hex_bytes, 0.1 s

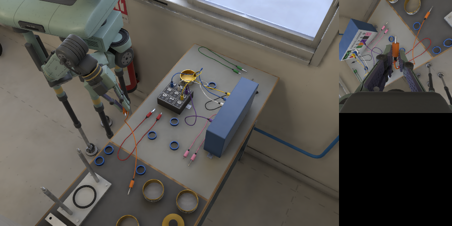R -179 756 562, 45 88 -15, -88 41 -24, 12. Base. Camera 1963, -2 82 57, 100 3 0

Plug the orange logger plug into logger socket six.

78A6F67E184A82877BFFF800800800
